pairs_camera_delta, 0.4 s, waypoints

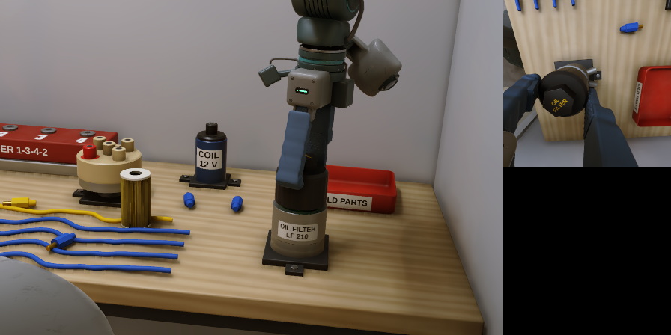R 86 4 951, -5 95 32, 47 -26 85, 71. Camera 429, 4 -94 -33

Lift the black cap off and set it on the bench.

position x=-22 y=-2 z=+4 rotation rx=+2.1 ry=-36.1 rz=-12.4 grip=-10
